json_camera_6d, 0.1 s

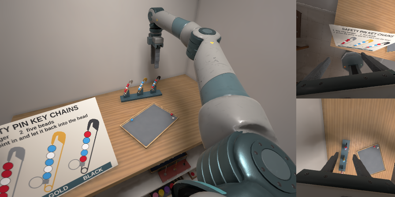R 40 -214 861, -1 80 60, 28 58 -77, 60. L -404 92 259, 0 80 60, 67 -44 59, 128. Base. Head -48 37. Camera 1402, 0 -80 -60
{"right": {"position": [0.040, -0.214, 0.861], "rotation": [0.960, -0.164, 0.229, 0.282, 0.579, -0.765], "gripper": 0.060}, "left": {"position": [-0.404, 0.092, 0.259], "rotation": [-0.740, -0.405, 0.537, 0.673, -0.444, 0.592], "gripper": 0.128}, "base": [0.000, 0.000, 0.000], "head": [-0.831, 0.643]}

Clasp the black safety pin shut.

{"right": {"position": [0.040, -0.221, 0.856], "rotation": [0.960, -0.166, 0.227, 0.281, 0.578, -0.766], "gripper": 0.060}, "left": {"position": [-0.404, 0.092, 0.259], "rotation": [-0.740, -0.406, 0.537, 0.673, -0.445, 0.591], "gripper": 0.128}, "base": [0.000, 0.000, 0.000], "head": [-0.830, 0.643]}
